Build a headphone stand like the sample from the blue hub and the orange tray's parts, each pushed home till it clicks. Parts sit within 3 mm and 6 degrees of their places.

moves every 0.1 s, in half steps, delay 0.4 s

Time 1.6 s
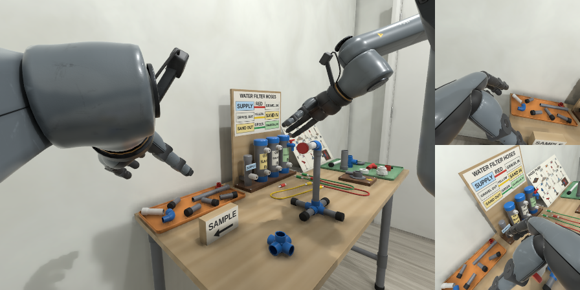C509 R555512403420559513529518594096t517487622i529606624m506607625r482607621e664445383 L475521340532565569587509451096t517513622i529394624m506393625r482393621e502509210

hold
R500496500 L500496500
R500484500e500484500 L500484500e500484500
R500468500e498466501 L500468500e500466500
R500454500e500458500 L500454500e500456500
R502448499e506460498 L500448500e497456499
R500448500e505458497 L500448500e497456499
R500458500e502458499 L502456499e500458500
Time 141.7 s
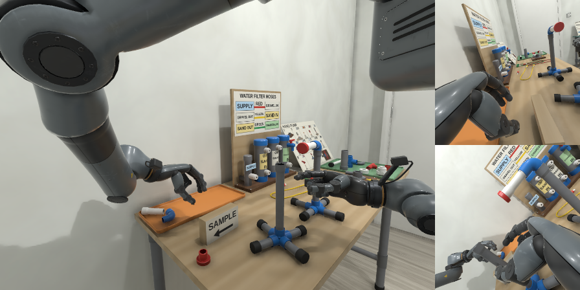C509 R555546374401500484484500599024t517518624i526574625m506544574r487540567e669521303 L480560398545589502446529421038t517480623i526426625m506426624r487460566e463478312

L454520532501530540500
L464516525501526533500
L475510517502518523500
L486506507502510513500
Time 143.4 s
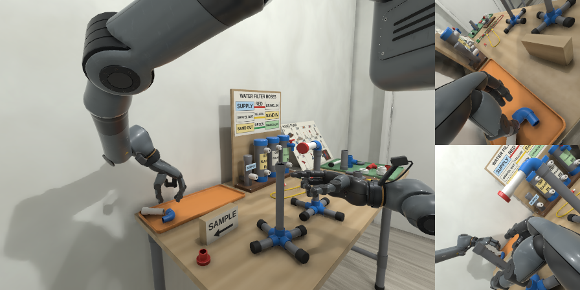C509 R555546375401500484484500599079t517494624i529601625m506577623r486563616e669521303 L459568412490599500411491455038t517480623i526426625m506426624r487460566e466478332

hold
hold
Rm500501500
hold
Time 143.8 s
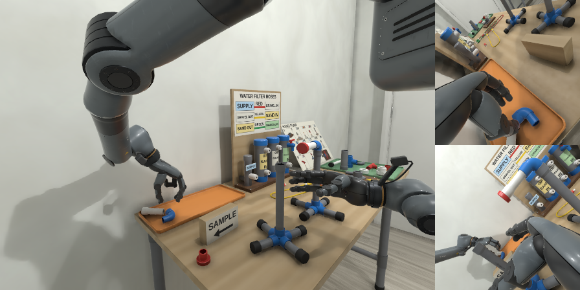C509 R555546375401500484484500599096t517487622i529603625m506605624r482605621e669521303 L459568411490599500411491455038t517480623i526426625m506426624r487460566e466478332

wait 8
R498500501t500502501i500501500m500499500r500499500 L500502500
R494496502t500513502i500495500m500493500r501493500 L500508500
R487494502t500518502i499490500m500488500r501488500 L503514501500502500500
R478490503i499488500m500488500r501488500 L504524502
R471486503t500510500i499489500m500488500r501488500 L502536503501504502500
R466484504t500511500i499488500m500488500r501488500 L499540503
R466484504t500513500i499488500m500488500r501488500 L498538501500502500500
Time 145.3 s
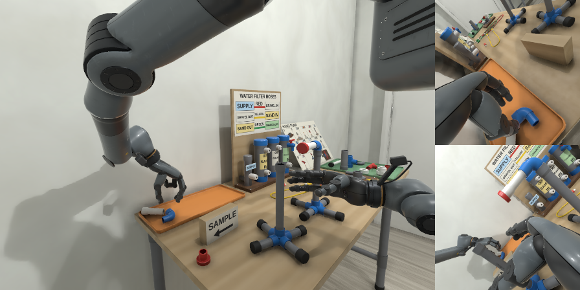C509 R554545375401500484484500599090t517494624i528600625m506603624r482602621e668521303 L459569412490599500411491455038t517480623i526426625m506426624r487460566e467479332

R468486500t500506500i499489500m500488500r501488500 L498532501
R473490497t500503500i500495500m500493500r500495500 L500526500
R478492496t500502500i500496500m500495500r500495500 L500516500
R481492496m500496500r500497500 L497508499
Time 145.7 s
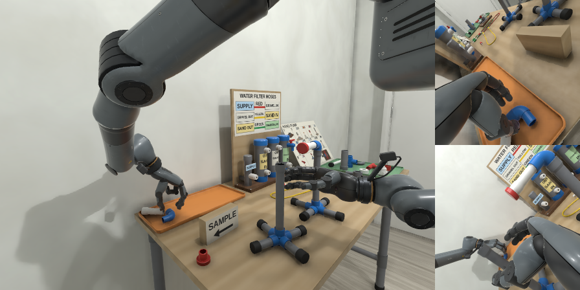C509 R548542376401500484484500599058t517510624i527584625m506587624r484586621e663523305 L460577412489599501410491457038t517480623i526426625m506426624r487460566e470485336

R485494496t500499500i500499500m500499500 L500504500
R491498497t500508499i500494499m500497500
Rt500502500i500499500m500499500
Rt500507499i500497500m500498500
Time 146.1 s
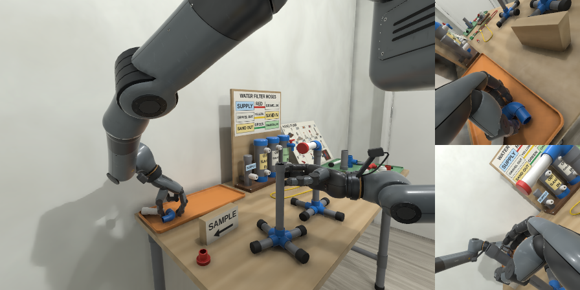C509 R542540375401500484484500599044t517516624i526576625m506577624r485577621e659524304 L459581412489599501410491457038t517480623i526426625m506426624r487460566e473488338

Rt500498500i500503500m500501500
hold
Rt500501500i500497500m500497500r500497500 L499504498t500498500i500503500m500503500
Rt500504500m500495500r500495500 Lt500496500i499505500m500505500
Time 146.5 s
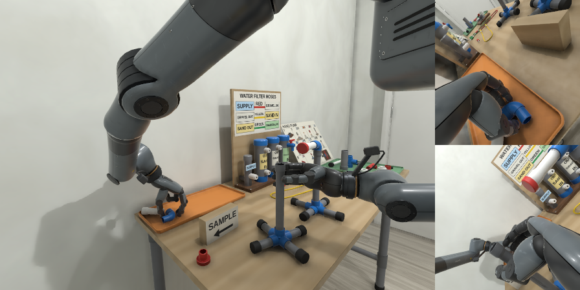C509 R540540375401500484484500599035t517521623i526573625m506574624r485576621e658524304 L459581412490599501410491457037t517480623i526427625m506426624r487460566e473488338

Lt500496500
Rt500504500i500495500m500495500r500495500 Lt500496500i499506500m500505500
Rt500504500i500495500m500495500r500495500 Lt500497500i499506500m500505500
Ri500495500m500495500r500495500 L499504498t500497500i499506500m500505500
Rt500504500i500495500m500495500r500495500 Lt500497500i499506500m500505500
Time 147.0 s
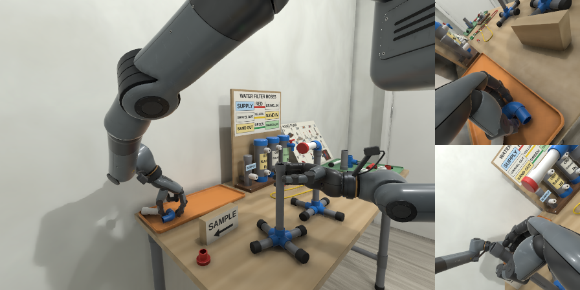C509 R541540375401500484484500599031t517523623i526570625m506571624r485571621e658524304 L459582412490599501410491457030t517477623i526430625m506430624r487460566e473488339

Rt500504500i500495500m500495500r500495500 Lt500501500m500505500
Rt500504500i500495500m500495500r500495500 Lt500492498i500505498m500504498
Rt500499500i500499500m500495500r500495500 Lt502473492i499513495m500511495r500500498
Rt501517495i499491497m500496498r500495500 Lt505457480i498520491m500517490r500500497
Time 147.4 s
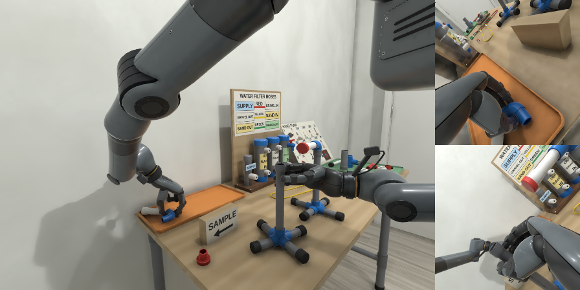C509 R541540375401500484484500599021t517527624i525565625m506565625r486566621e658524304 L460582412490599501410491457023t517475623i525436625m506435625r487460566e473488339

Rt504535485i499482492m500492496r500495498 Lt507454477i498523490m500521489
Rt507547474i498475487m500488493r501493497 Lt507455476i498524489m500522488r500500497
Rt507545475i498475488r501492497 Lm500523488r500500497
Ri498474488m500487494r501493497
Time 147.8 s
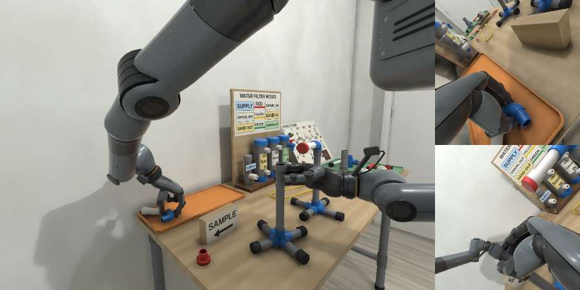C509 R540540375401500484484500599017t517528624i525561625m506561625r486561621e658524304 L459582412489599501410491457018t516473623i525438624m506437624r487460565e473488338

Lt508456477i498525489r500500497
hold
Ri498473487m500486494
Lr500499498
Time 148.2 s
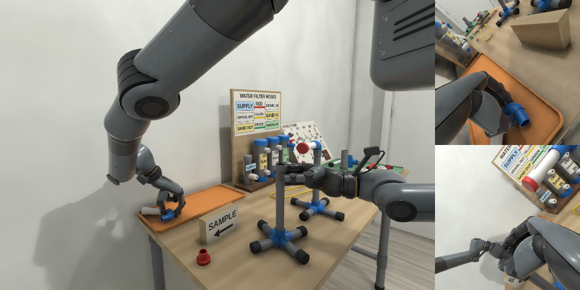C509 R540540375401500484484500599013t517531623i525561624m506561624r486561621e658524304 L459582412489599501410491457017t516471623i525438624m506437624r487460561e473488338

Lt506465486i498519493m500518492
Lt502487497i499507498m500506498r500500499
Lt500501500i500499500m500499500r500501501
hold
Lt500501500i500498500m500498500
Lt500501499i500497500m500498500
